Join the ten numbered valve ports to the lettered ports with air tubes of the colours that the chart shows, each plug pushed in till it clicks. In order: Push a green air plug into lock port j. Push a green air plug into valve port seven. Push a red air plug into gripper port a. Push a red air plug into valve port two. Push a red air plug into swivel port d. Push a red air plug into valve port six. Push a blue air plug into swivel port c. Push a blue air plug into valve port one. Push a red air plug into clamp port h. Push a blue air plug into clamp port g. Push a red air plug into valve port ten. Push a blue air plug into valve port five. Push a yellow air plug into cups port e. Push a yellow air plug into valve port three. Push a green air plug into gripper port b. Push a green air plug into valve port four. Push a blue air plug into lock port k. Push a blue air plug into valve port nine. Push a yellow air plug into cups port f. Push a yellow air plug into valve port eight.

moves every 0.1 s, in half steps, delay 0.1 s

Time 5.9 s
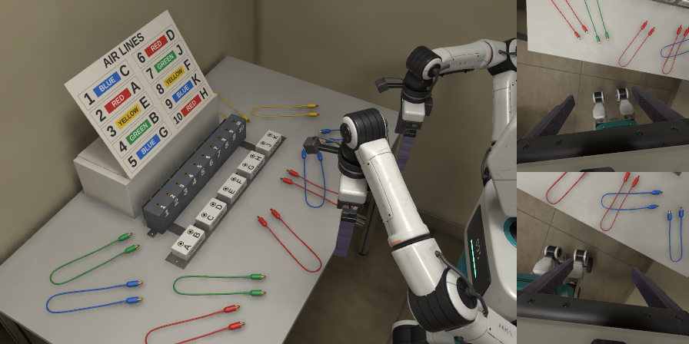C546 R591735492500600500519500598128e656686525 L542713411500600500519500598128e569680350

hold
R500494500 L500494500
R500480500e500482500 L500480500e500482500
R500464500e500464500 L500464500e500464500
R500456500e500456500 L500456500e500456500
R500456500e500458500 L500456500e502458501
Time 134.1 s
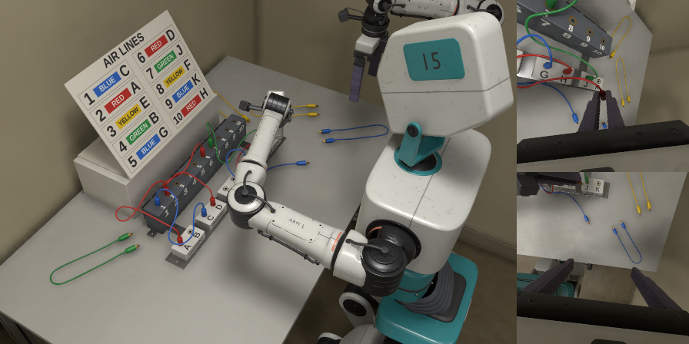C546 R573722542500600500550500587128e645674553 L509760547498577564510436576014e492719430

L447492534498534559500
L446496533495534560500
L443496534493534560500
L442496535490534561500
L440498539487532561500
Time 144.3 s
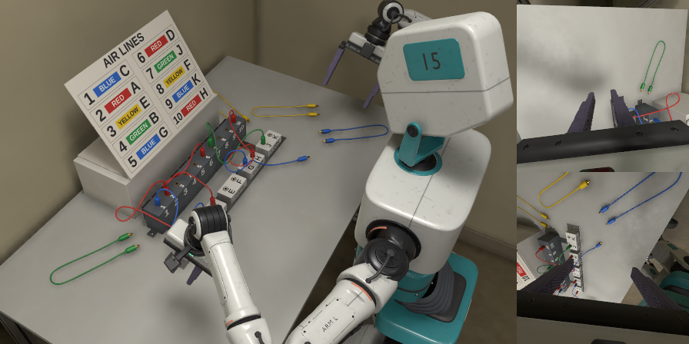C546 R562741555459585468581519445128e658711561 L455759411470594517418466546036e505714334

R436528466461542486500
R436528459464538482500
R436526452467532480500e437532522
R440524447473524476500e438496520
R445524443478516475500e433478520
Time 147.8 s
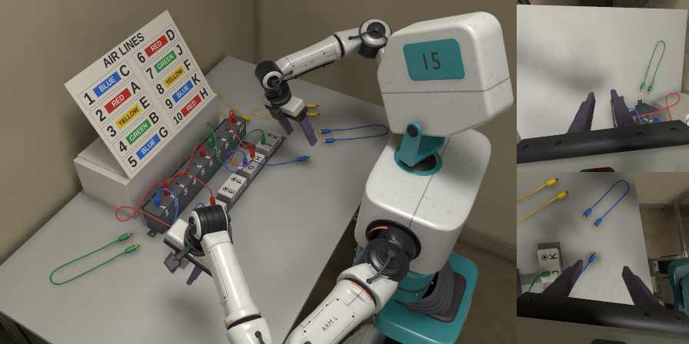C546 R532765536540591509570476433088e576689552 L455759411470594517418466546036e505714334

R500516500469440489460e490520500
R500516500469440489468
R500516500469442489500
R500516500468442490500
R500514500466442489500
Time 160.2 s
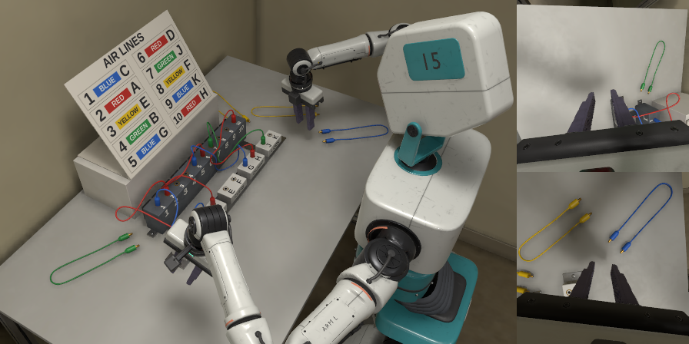C546 R538776567517598512566498425036e601701568 L455759411470594517418466546036e505714334

R523514586509562477500
R518514587510558478500
R514514589512552479500
R510512582512542482500
R506510569513534485500
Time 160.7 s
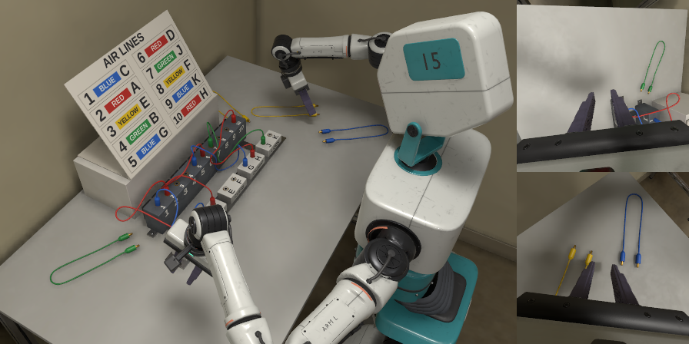C546 R544780590541591502515495401036e588706565 L455759411470594517418466546036e505713334

R503508548511522491500
R501504523
hold
R499498502501498498500
hold
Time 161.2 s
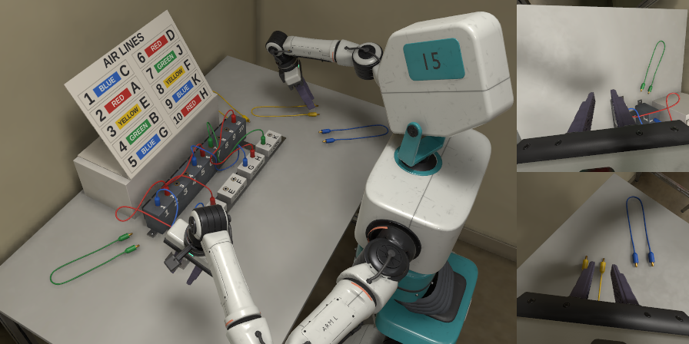C546 R545781598547589500501500400036e578712560 L455759411470594517418466546036e505713334

hold
hold
hold
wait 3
R504518498500500500487
R508538498
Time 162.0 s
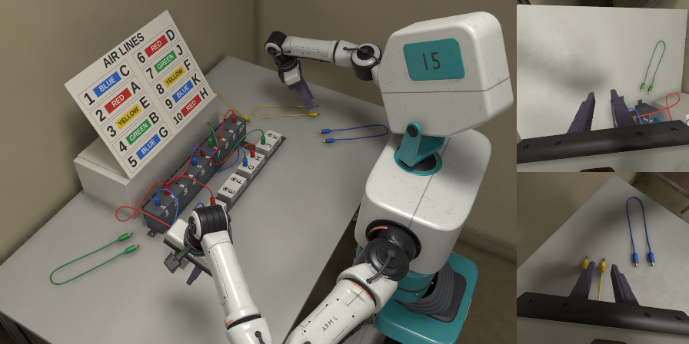C546 R545782598547588501502500400036e577712559 L455759411470594517418466546036e505713334

R508548498
R507546500
R503538499
R500526500
R500514500
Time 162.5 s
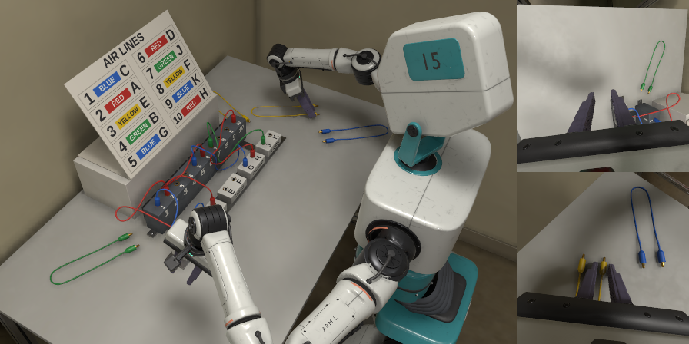C546 R546793598547588500502500400023e578717560 L455759411470594517418466546036e505714334

hold
hold
R500502500500498500477
hold
hold
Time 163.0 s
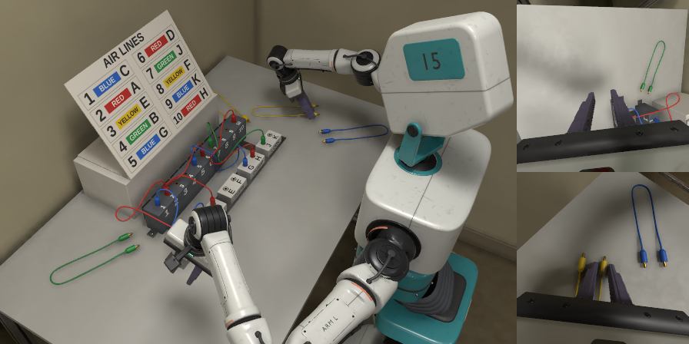C546 R546794598547588501502500400023e578718560 L455759411470594517418466546036e505713334

hold
hold
hold
R501472498
R501442488
R495434451e531444511
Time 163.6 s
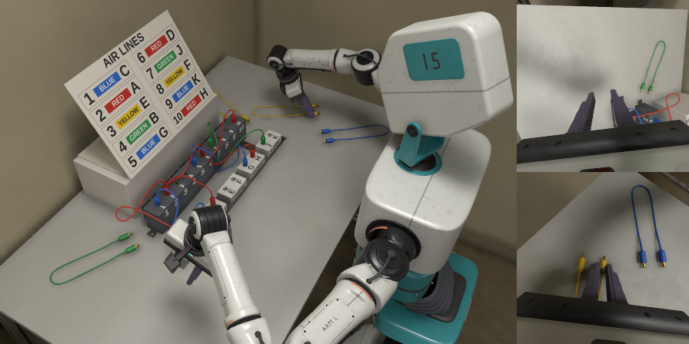C546 R546792598547588501503500400013e579716561 L454759411470594517418466546036e505714334

R492444412
R491466390
R490486377498502499500
R489496371
R489496371
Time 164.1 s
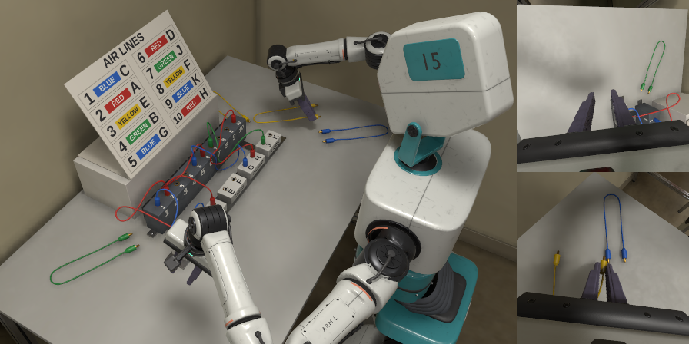C546 R544780574547588502503501400013e586705563 L455759411470594517418466546036e505714334

R487496370e480488486
R487498370e469490481
R487498370e463494477
R487498370e459492472
R489498371
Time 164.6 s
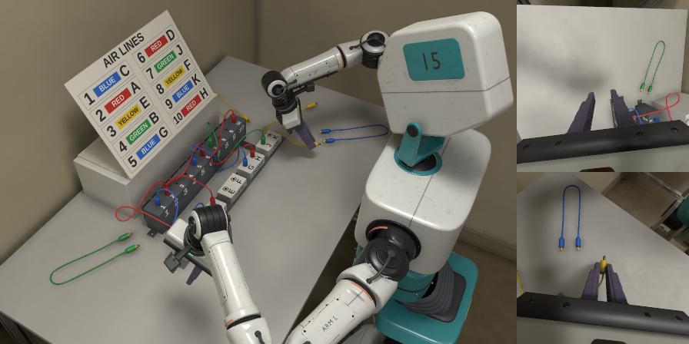C546 R541779540547588502503501400013e579702559 L454759411470594517418466546036e505713334

R487496370
R489498371
R489498371
R487498373
R486496374499502504500e444492430
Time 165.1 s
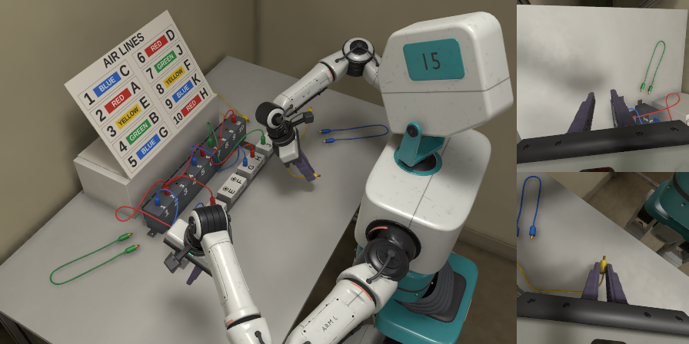C546 R538778505547588502503501400013e564702547 L455759411470594517418466546036e505714334

R477494378504504512500
R462490392511506522500
R433482442520510538500
R407476495528512555500
R402474530528514562500
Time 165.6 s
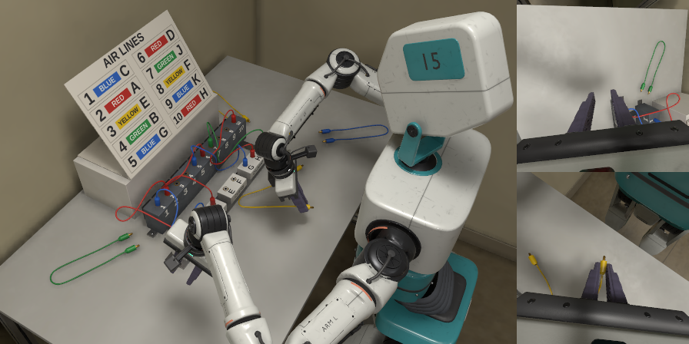C546 R528776476533594509497511401013e552695528 L454759411470594517418466546036e505713334

R409474545525516566500
R414474548523516566500
R417476547520514567500
R417478547517514567500
R415480546514512568500
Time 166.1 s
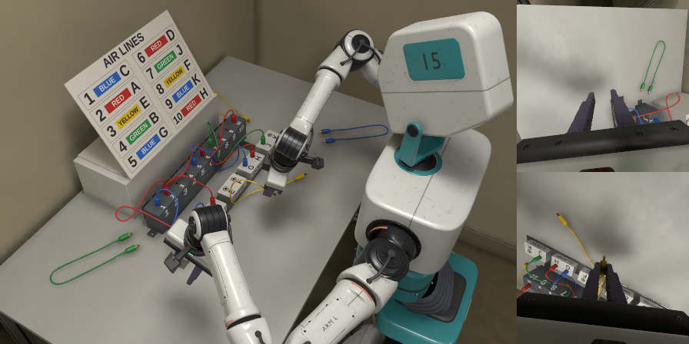C546 R503769487477592531471524407013e558680525 L455759411470594517418466546036e505713334

R411484548510510570500
R410492550508508571500
R415518546507506565500e468538483
R428544538503504556500e456562480
R457556521502500533500
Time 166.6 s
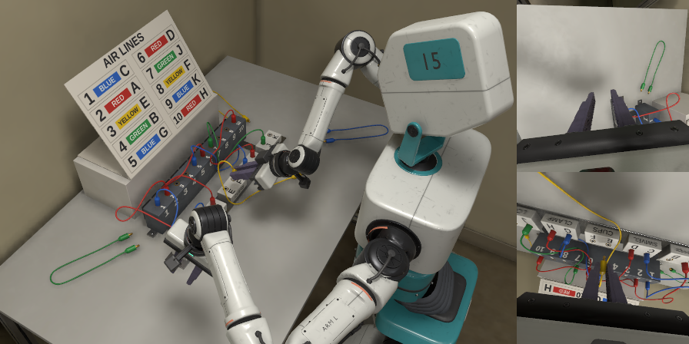C546 R480767501431558543452507413013e556680521 L455759411470594517418466546036e505713334

R484552509501500513500
R499532502
R502512501
hold
hold
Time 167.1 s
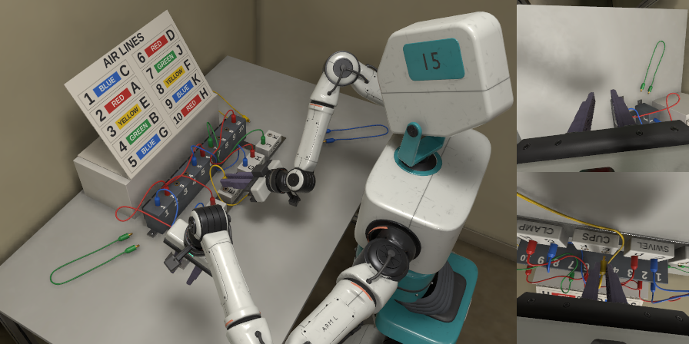C546 R474777503423547544451500413013e550691519 L454759411470594517418466546036e505714334

R500510500
R500520500
R500520500
R501516498e495518507
R502512501e499514509
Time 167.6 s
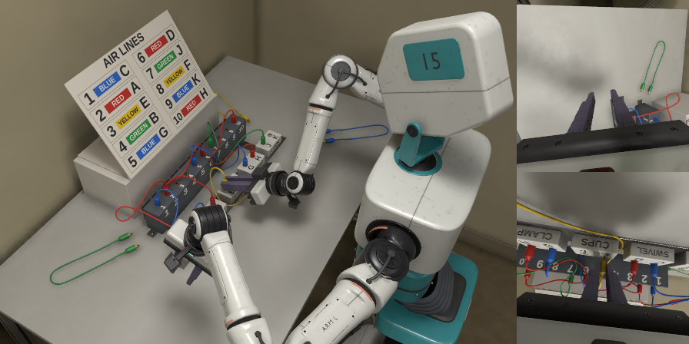C546 R474780503423547544451500413013e549694519 L454759411470594517418466546036e505714334

R502508501
hold
hold
R502514501
R502524501
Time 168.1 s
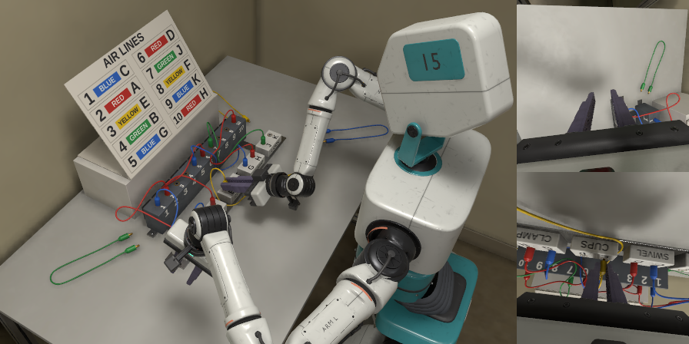C546 R474781503423546544451500413013e549695520 L455759411470594517418466546036e505714334

R502532501
R502534501
R502530501
R502528501
R502514501
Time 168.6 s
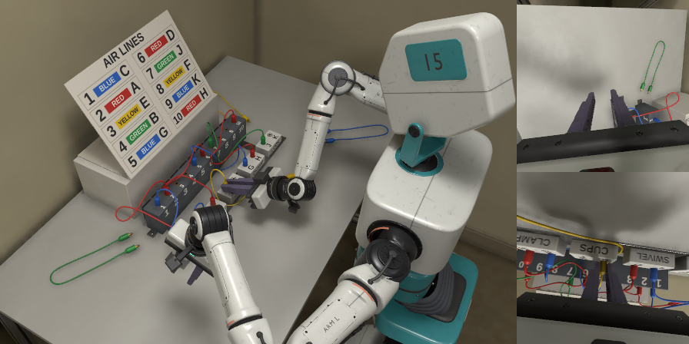C546 R474783503422543545451500413013e548698519 L455758411470594517418466546036e505714334

R502500501
R502496501
hold
hold
hold
R500500500500500500500
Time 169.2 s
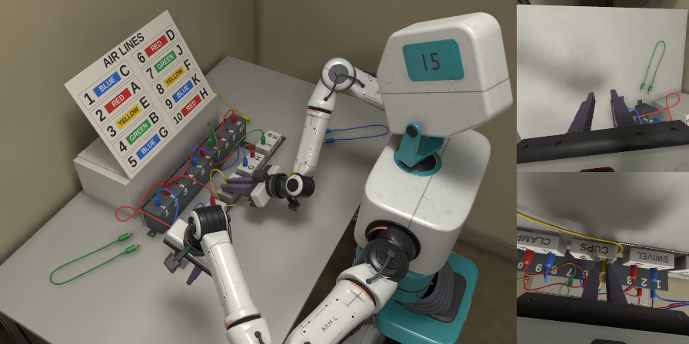C546 R474783503423547543451500413013e549697521 L454759411470594517418466546036e505714334

hold
hold
hold
R500500500500500500514
hold
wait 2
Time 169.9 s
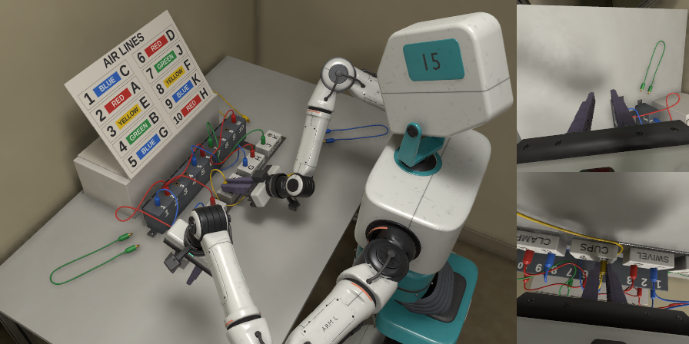C546 R474783503423547543451500413015e549697521 L455759411470594517418466546036e505714334

hold
hold
R503498499 L502500501
R513478495497500493500 L511504520499504497500
R530454489493500486500 L526508544499506494500
R551436486485500468500 L542510570498510492500
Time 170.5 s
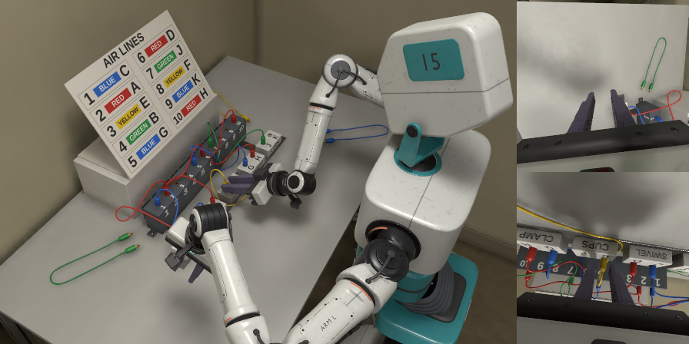C546 R476779502425550543451501413027e550695522 L456759414472594517418467548036e504714335

R568428486481498453500 L552514587499514487500
R584432497487492459500e582418551 L557516597500516483500
R597446520498486472509e587434554 L559518601499518480500
R595468555504482476500e594458569 L561518602501520481500
R585486585506480477500e603480580 L561516602502522479500
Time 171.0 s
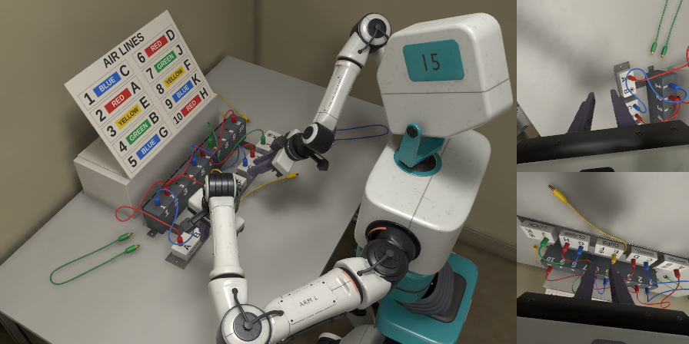C546 R498762503442574533459508409027e569674534 L471764439488598518422480559036e492711351

R578496602509480477500e612496584 L561518602503524478500
R575498607509478477500e620510579 L561518602503524478500
R572498607507476476500e625540583 L561516602505522479500
R569498608507476476500e625572583 L561516602505522479500
R569498608507476476500e620590569 L561518602507522478500
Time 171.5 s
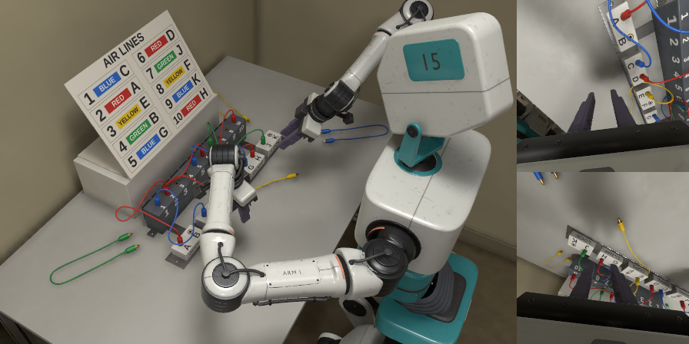C546 R518760531452584526482520404036e601676557 L488768467513597520434493575036e482712376

R569498608507476476500e614584546 L561518602507522478500
R568496609506474477500e605568523 L559516601507522478500
R568496609505474479500e590570513 L561516602509520480500
R568496607504478481500 L561518602511520481500
R567498604504480483500 L559520601510518482500
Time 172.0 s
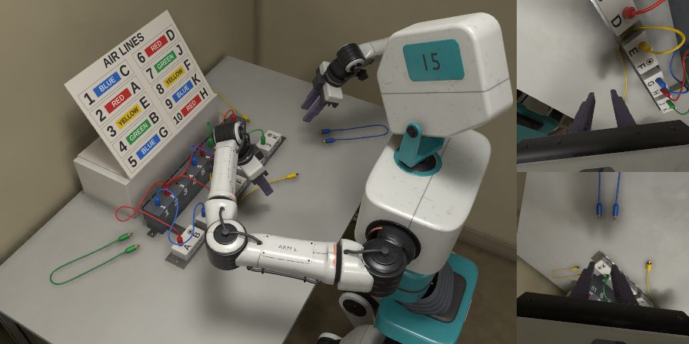C546 R537759560464591519510524404036e632698568 L506773495537591520450501587036e482718404

R557496590505484486500 L557524597510516482500
R545496572502488489500 L555528593510514485500
R527498542502494494500 L545528579508510488500
R510500517502498497500 L536526561506508492500
L520516535
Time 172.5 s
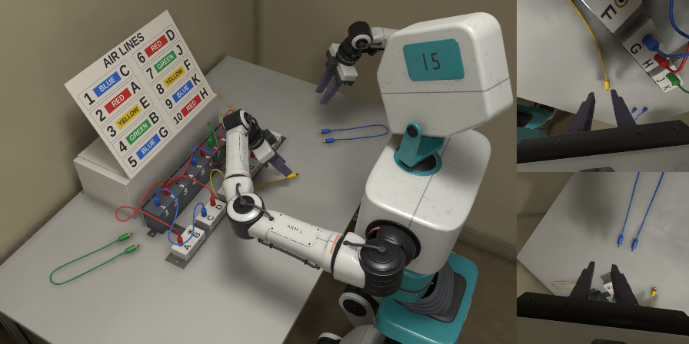C546 R549759578469594516523524406036e644708567 L520780519553583520463501593036e492727429

L504506512
hold
L498500499
L500502500502500501488
L503516502
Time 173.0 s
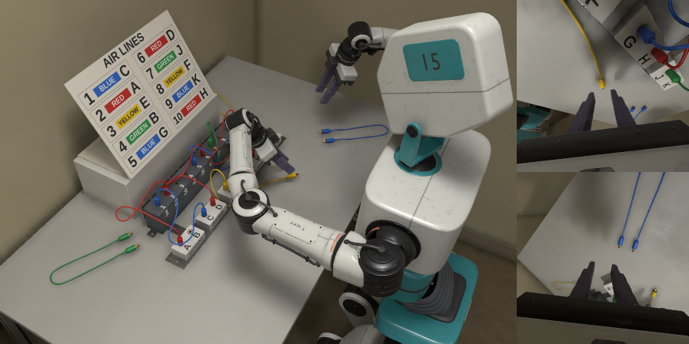C546 R549759578470594517524525406036e644708567 L522781522553582520464500593036e495728434

L508532506500498500500
L512544508
L511548505500498500500
L508540503500498500500
L504530501
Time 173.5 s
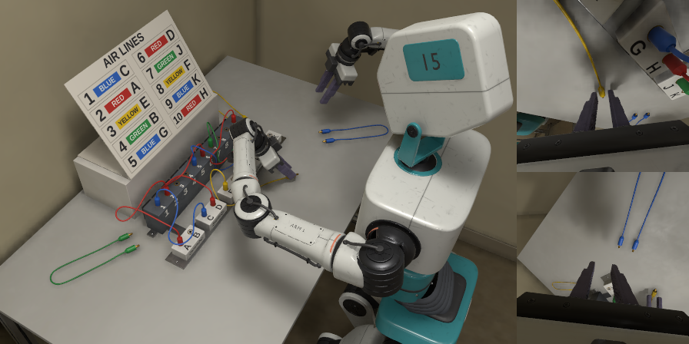C546 R549759578470594517524525406036e644708567 L525791523553582521463500593024e496733434

L502516501
hold
L500504500500500500476
hold
hold
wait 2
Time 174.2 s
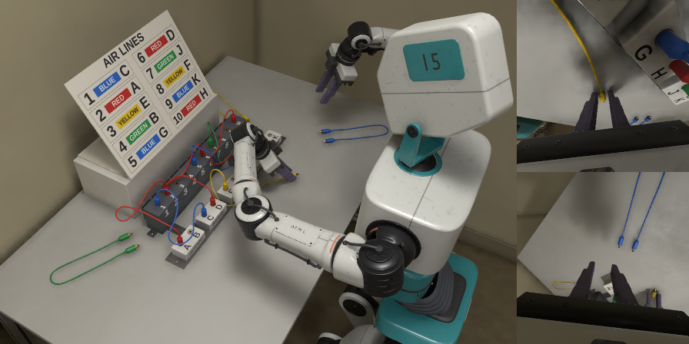C546 R549759578470594517524525406036e644708567 L525793523553582521463500593014e497735434

hold
L500504500
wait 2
L498476499501500503500
L493446493504502508500
L477424477513506521500e462442460
L456418458518512534500e453430434
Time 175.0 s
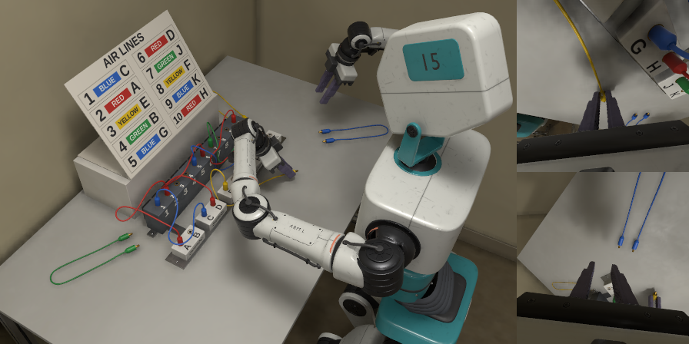C546 R549759579470594517524525406036e644708567 L524788523551583522463498593014e495731433

L437428440520516542500e454434418
L426442428519518550500e461442405
L421450424518520556500e470444405
Re500494500 L421452424515522559500e481446407
L418456432512522561500e489454420
